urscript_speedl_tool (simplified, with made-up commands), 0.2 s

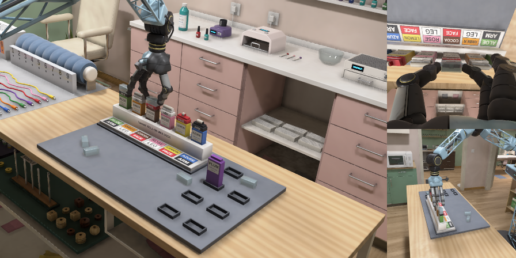R -95 669 1594, -3 100 0, -76 -2 65, 45, tips 0 -35 176, 30 97 176, 0 33 178, -30 97 176. Camera 1692, 3 44 90, 100 -8 0

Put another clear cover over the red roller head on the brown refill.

speedl(in_tool([-0.001, 0.000, -0.016, 0.00, 0.00, 0.00]), a=5)
rq_move(178)
set_thumb([0.000, -0.086, 0.022])
set_index([0.000, 0.000, 0.000])
set_middle([0.000, 0.129, 0.038])
set_ring([0.000, 0.000, 0.000])
